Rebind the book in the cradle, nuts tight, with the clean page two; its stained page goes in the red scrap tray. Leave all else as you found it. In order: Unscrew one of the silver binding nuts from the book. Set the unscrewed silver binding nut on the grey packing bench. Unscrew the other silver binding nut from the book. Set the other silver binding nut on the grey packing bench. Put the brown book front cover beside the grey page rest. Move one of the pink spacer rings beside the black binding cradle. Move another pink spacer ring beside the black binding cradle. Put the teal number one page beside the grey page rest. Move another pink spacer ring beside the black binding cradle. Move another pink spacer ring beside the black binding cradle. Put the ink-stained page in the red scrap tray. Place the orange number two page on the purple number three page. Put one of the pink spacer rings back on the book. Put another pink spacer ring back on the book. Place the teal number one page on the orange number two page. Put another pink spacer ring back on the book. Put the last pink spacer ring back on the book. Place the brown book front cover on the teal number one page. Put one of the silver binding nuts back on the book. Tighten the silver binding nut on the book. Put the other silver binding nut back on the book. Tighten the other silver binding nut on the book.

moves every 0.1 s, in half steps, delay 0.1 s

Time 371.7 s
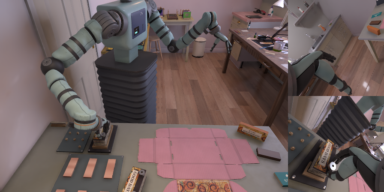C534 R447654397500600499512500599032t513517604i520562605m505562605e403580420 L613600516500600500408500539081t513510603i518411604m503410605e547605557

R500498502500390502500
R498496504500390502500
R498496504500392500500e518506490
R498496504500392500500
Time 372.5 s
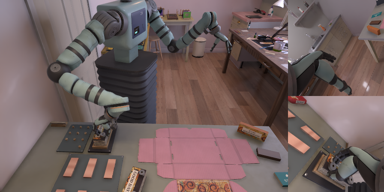C534 R447653398500600500400500503032t513517604i520562605m505562605e406584420 L613600516500600500408500539081t513510603i518411604m503410605e547605557

R498498502498444500500t501506499i500498500m500497499
R498500502498472500500t500503500i500497500m500496500
R500502504500490500500t500508501i500494500m500495500
R500502502t500507501
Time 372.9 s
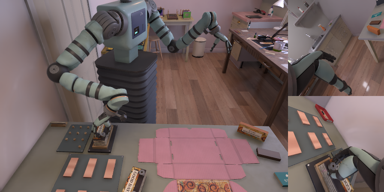C534 R447654398499600500406499467025t513521604i520559605m505558605e403586425 L613600516500600500408500539081t513510603i518411604m503410605e547605557

R500500502500504500500t500503500i500495500m500495500
R500498502498522500500t500499500i500494500m500495500
R500496502498544500500t500504498i500498499m500498499e521482466
R500496502500574500500t501511497i500497499m500497498
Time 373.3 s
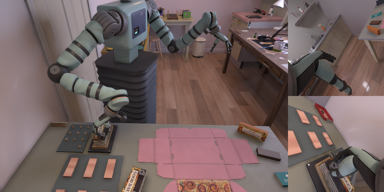C534 R447655398499600500403499478018t513523605i520554606m505554606e406585422 L613600516500600500408500539081t513510603i518411604m503410605e547605557

R500496502500598500500t502517495i499496498m500496497
R500496502500608500500t502515496m500495498
R500496502500610500500t502513496i499494498
R498496502500610498500m500494498e496490496
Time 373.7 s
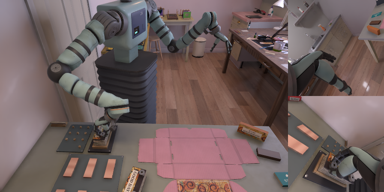C534 R447655398499600500413499548015t513527604i520555605m505554605e410580414 L613600516500600500408500539081t513510603i518411604m503410605e547605557

R498496502500608498500
R498496502500608500500e478500518
R498496502498608500500
R498498502498608500500e461514545
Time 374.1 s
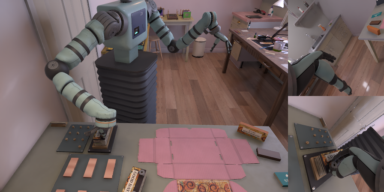C534 R447654397499600500478500597015t513527604i521555605m505554605e405579418 L613600516500600500408500539081t513510603i518411604m503410605e547605557

R498498502500608500500
R498496504500608500500
R498498504498608500500
R498498504498608500500e452518585
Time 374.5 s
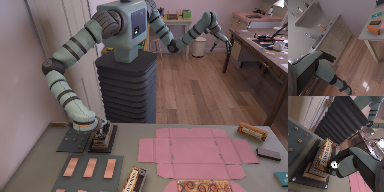C534 R447654397499600501557500582015t513527604i521555605m505554605e396582431 L613600516500600500408500539081t513510603i518411604m503410605e547605557

R498498504498606500500
R498498504498608500500
R498498504496604500500
R500496504496582498500
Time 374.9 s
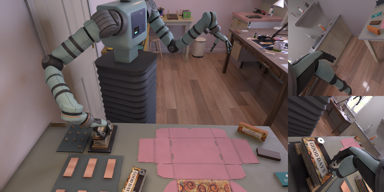C534 R447655397499600501599501514015t513527604i521555605m505554605e388584450 L613600516500600500408500539081t513510603i518411604m503410605e547605557

R502496502498556498500t502509498i499495499m500496499
R502498502498528500500t501503499i499498499m500498499
R502498502498508500500t500499500i500501500m500501500
Rt500499500m500501500
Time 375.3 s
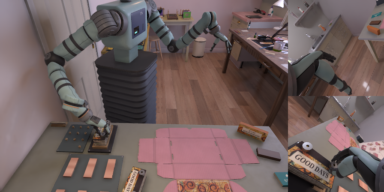C534 R447655397500600500597500478016t513526604i521555605m505554605e387585457 L613600516500600500408500539081t513510603i518411604m503410605e547605557

Rt500499500i500502500m500502500
R500496504500500500500t500498500i500503500m500503500
Rt500494500i500506500m500506500
Rt500493500
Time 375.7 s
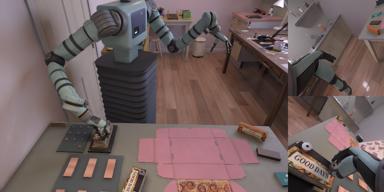C534 R447655397500600500597500477021t512524604i521558605m505557605e386585457 L613600516500600500408500539081t513510603i518411604m503410605e547605557

Ri499503500
hold
hold
hold
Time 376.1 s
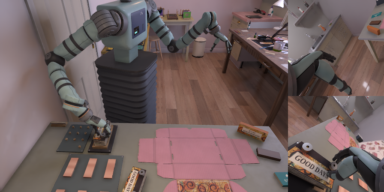C534 R447655398500600500597500478032t512517604i520562605m505562605e386585457 L613600516500600500408500539081t513510603i518411604m503410605e547605557

hold
R502496500500478500500
R502494500500454500500e509498462
R502494500500426500500
R502496500500404500500
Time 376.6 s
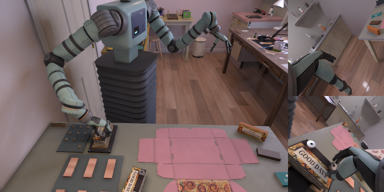C534 R447654398500600500599500511032t512517604i520562605m505562605e388584449 L613600516500600500408500539081t513510603i518411604m503410605e547605557

R502496500500392500500
R502494502500390502500
R500492502502390502500
R500492502502390502500
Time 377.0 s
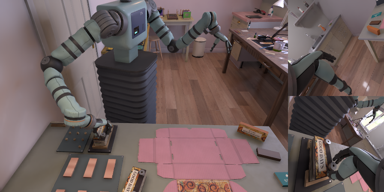C534 R447654397500600500560500580032t512517604i520562605m505562605e396581430 L613600516500600500408500539081t513510603i518411604m503410605e547605557

R500496502500390502500
R500496504500390502500e547498449
R500496504500390502500
R500496502500390502500
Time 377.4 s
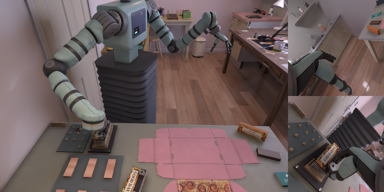C534 R447654398500600500481500598032t512517604i520562605m505562605e406580418 L613600516500600500408500539081t513510603i518411604m503410605e547605557

R500496502500392500500
R500498504500392500500e518508490
R498498504500392502500
R498496504500392500500e496518514
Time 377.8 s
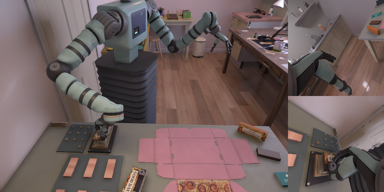C534 R447654397500600500414500552032t512517604i520562605m505562605e410580415 L613600516500600500408500539081t513510603i518411604m503410605e547605557

R498496504500392500500
R498498504500396500500t500502500i500498500m500497500
R498496504500418500500t501503500i500499500m500499500e471526547
R500496502498444500500t501508499i500497500m500497499
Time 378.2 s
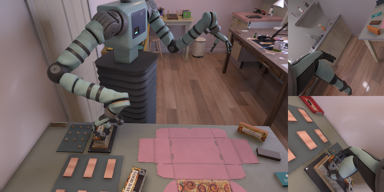C534 R447654398500600501402500479029t513518604i520561605m505560605e405586423 L613600516500600500408500539081t513510603i518411604m503410605e547605557

R500502502498472500500t500504500i500496500m500496500
R498504502t500504500i500491500m500496500
R500502502i500496500m500496500
R500498502500504500500t500503500i500495500m500496500
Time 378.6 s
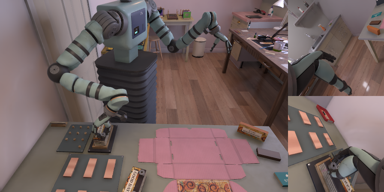C534 R447654398499600500406499467020t513523604i520555605m505556605e403587425 L613600516500600500408500539081t513510603i518411604m503410605e547605557

R500498502500520500500t500498500i500501500m500496500e510488478
R500496502500544500500m500496500
R500496502500574500500t500504499i500497499m500500499
R500496502500596500500t501510498i499494499m500498499
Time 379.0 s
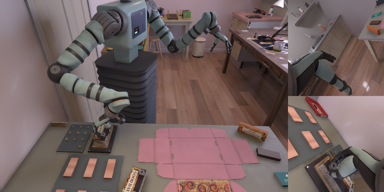C534 R447655398500600500400500499019t513522604i520555605m505553605e407584419 L613600516500600500408500539081t513510603i518411604m503410605e547605557

R500496500500608500500t501515496i499493498m500496498
R500496500498610500500t501512497m500494498
R500496502498610500500i499493498m500493497e498488496
R498496502500610498500t502511497
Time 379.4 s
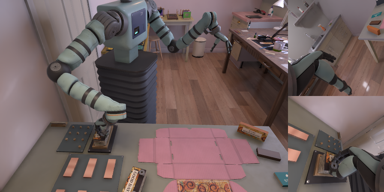C534 R447655397499600499432500573016t512525604i520553605m506554605e410580414 L613600516500600500408500539081t513510603i518411604m503410605e547605557

R498496502500610498500
R500496502500608500500t503512497m499494498e469504527
R500496502500608500500e461516543
R498496502498608500500
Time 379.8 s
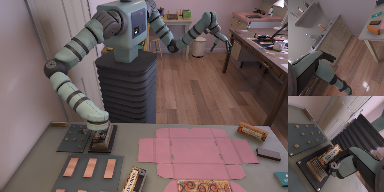C534 R448655397499600500508500600015t512525604i520553605m505553605e404580420 L613600516500600500408500539081t513510603i518411604m503410605e547605557

R496496502498608500500
R496498502498608498500e453516573
R498498502498608498500
R498496504498606500500
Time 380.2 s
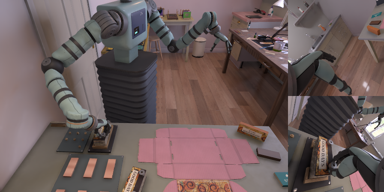C534 R447655397499600500579500561015t513525604i520553605m505553604e393583436 L613600516500600500408500539081t513510603i518411604m503410605e547605557

R498496504498608500500
R500498504498604500500
R500498502498582498500e483514576
R502496502498556498500t501509498i499494499m500496499
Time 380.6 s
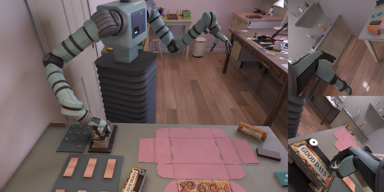C534 R447654397500600500600500491015t513525604i520553605m505552604e387585454 L613600516500600500408500539081t513510603i518411604m503410605e547605557

R502496502498530500500t500503499i500498499m500499499
Rt500499500i500501500m500501500
R502498502t500499500i500502500m500501500
Rt500499500i500502500m500502500
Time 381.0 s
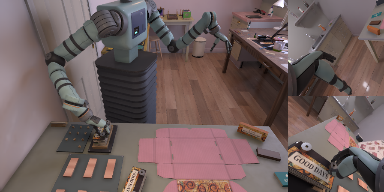C534 R447654397500600500597500477018t512523604i521555606m505554605e387586457 L613600516500600500408500539081t513510603i518411604m503410605e547605557

Rt500498500i500502500m500503500
Rt500494500i500506500m500506500
Ri499506500m500506500
hold
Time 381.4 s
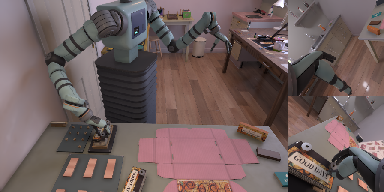C534 R447654397500600500597500478028t512519604i521560606m505559605e387586457 L613600516500600500408500539081t513510603i518411604m503410605e547605557

hold
Rm501501501
hold
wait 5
R502496502500480500500
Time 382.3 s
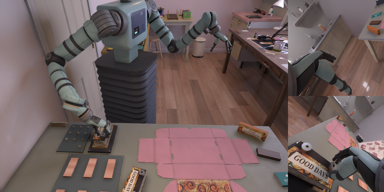C534 R447655397500600500598500478032t512517604i520562606m506561606e387586457 L613600516500600500408500539081t513510603i518411604m503410605e547605557

R500496502502454500500
R500496502502426500500
R500496502500404500500e525492420
R502494500500392500500
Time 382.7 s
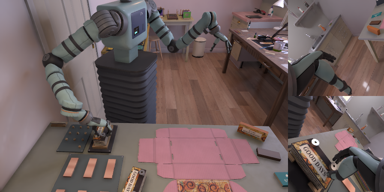C534 R447654398500600500596500530032t512517604i520562606m506561606e389584444 L613600516500600500408500539081t513510603i518411604m503410605e547605557

R502492500500390500500
R502494502502390500500
R502494504502390502500
R500494502500390502500 L500498504
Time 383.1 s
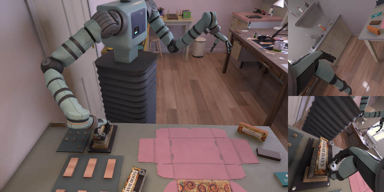C534 R447654398500600500542500591032t512517604i520562606m506561606e399581426 L613600516500600500408500539081t513510603i518411604m503410605e547605557

R500496502500390500500
R500496502500390500500e543500459
R500496502500390502500
R500496504498392502500
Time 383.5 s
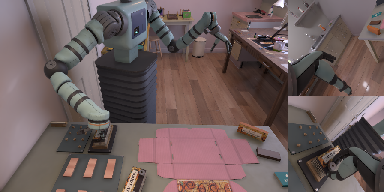C534 R447654397500600501461500592032t512517604i520562606m506561606e408580416 L613600516500600500408500539081t513510603i518411604m503410605e547605557

R500496504498392500500e516506490
R498498504500392500500
R498498504500392500500e498518514
R498496504500392500500
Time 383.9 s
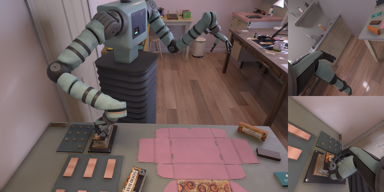C534 R447654398500600500405500533032t512517604i520562606m506561606e409582416 L613600516500600500408500539081t513510603i518411604m503410605e547605557

R500496502500398500500t500502500i500497500m500498500e478510526
R500498504498418500500t501504499m500497499
R498498504498442500500t500502500m500497500
R498500502500470500500t500505500i500494500m500494500
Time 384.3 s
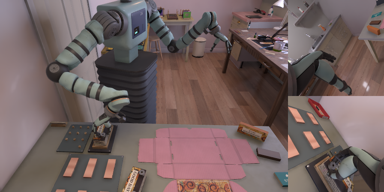C534 R447654398500600500404500471027t513520604i520559605m506559605e404583422 L613600516500600500408500539081t513510603i518411604m503410605e547605557

R500504502t500508501
Rt500504500i500494500m500494500
R500498502500504500500t500504500i500499500m500495500
R500496502498522500500i500497499m500498499
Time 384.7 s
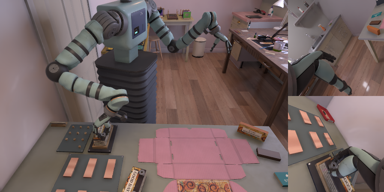C534 R447655398500600501405500468018t513524605i520555606m506553606e404584422 L613600516500600500408500539081t513510603i518411604m503410605e547605557

R500496502498544500500t501508497i499495498m499497498
R500498502500574500500t502513496i499493498m499496497
R500496500500598500500t502511497i499495499m500496498
R500496500500608500500t502511497i499494498e521482472
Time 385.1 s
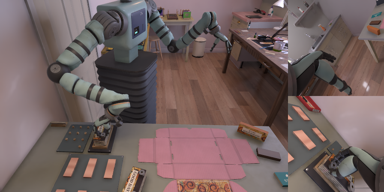C534 R447655398500600500402500519015t512526604i520554605m505552605e409582416 L613600516500600500408500539081t513510603i518411604m503410605e547605557

R500496502500610500500t502512497i499493498m500496499
R498494502500610500500e498490496
R498496502500610500500m499495498
R498496502500610500500t503512496
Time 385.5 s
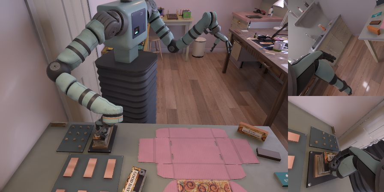C534 R447655398499600500448500586015t512526604i520554605m505553605e409579415 L613600516500600500408500539081t513510603i518411604m503410605e547605557

R500496502500608500500m500495498
R498496502500608500500e461508539
R498496502498608498500
R498498502498608500500
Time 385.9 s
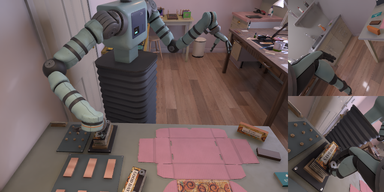C534 R448655397500600500529500596015t512526604i520554605m505552605e401580423 L613600516500600500408500539081t513510603i518411604m503410605e547605557

R496498502500608500500
R496498504498608500500
R498496504498608500500
R498496504498608500500
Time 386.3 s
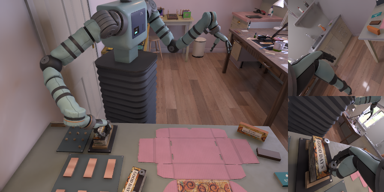C534 R447655397499600501590500544015t512526604i520554605m505552605e391581439 L613600516500600500408500539081t513510603i518411604m503410605e547605557

R498498504498604500500
R500498504498582498500e479510574
R502496504498556498500t502509498i499494499m500497499
R502496504498530500500t501503499i500498499m500499499
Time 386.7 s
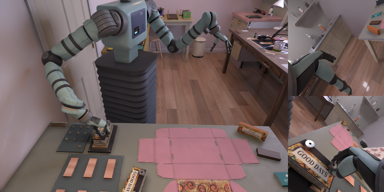C534 R447654397500600501598500482015t512526604i520554605m505552605e386583454 L613600516500600500408500539081t513510603i518411604m503410605e547605557

Rt500499500i500501500m500501500
Rt500499500m500501500
R500498502t500498500i500502500m500502500
Rt500498500i500503500m500503500
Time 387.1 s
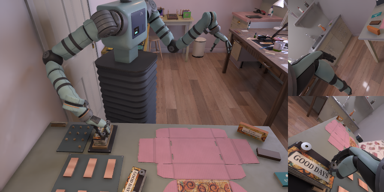C534 R447655397500600500598500478018t512524604i520556606m505554605e385583455 L613600516500600500408500539081t513510603i518411604m503410605e547605557

Rt500494500i500506500m500506500
Rt501494500m500506500
Rm500505500
hold
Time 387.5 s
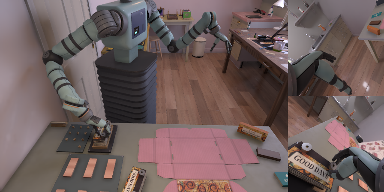C534 R447655398500600500598500478030t513518604i520561606m505560605e385583455 L613600516500600500408500539081t513510603i518411604m503410605e547605557

hold
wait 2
R500496502500480500500
R500496502500456500500
R502496502500426500500
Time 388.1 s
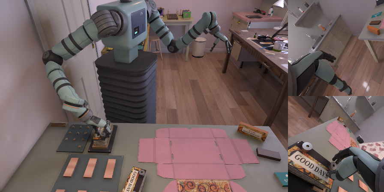C534 R447654398500600500599500489032t513517604i520562606m505561605e386582451 L613600516500600500408500539081t513510603i518411604m503410605e547605557

R502496502500402500500
R502494500500392500500
R502494500500390500500
R502494502500390502500
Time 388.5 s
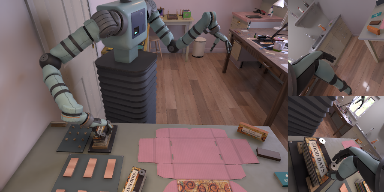C534 R447654397500600500582500558032t513517604i520562606m505561605e393580433 L612600516500600500408500539081t513510603i518411604m503410605e547605557

R502492504500390502500
R500494502500392502500
R500496502500390502500e551498447
R500496502500390502500
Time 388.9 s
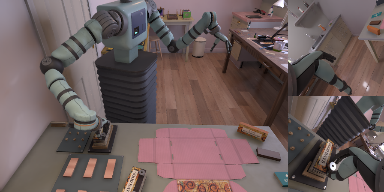C534 R447654397500600500513500599032t513517604i520562606m505561605e403578419 L613600516500600500408500539081t513510603i518411604m503410605e547605557

R500496502500390502500
R500496504500390502500
R500496504500392500500e518510490
R498498504500392500500
